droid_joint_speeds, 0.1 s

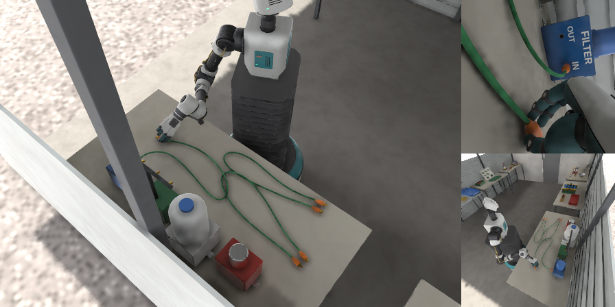R joints -6 25 121 -19 -70 9, 420 -428 17, 8 -60 -80, 99 -7 16, 16, tips 15 31 125, 24 61 126, 6 62 125, -10 41 66, -22 39 59. Torso joints 274. Base. Camera 1532 216 1608, -56 -15 -81, -24 97 -2

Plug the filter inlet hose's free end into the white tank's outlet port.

[-0.01, 0.01, -0.02, 0.00, 0.03, 0.02, 0.85, 0.001, 0.015, 0.001, 0.000, -0.016, 0.005, 0.000, 0.017, 0.001, 0.000, 0.000, 0.000, 0.000, 0.000, 0.000, 0.000, 0.000, 0.000, 0.00]
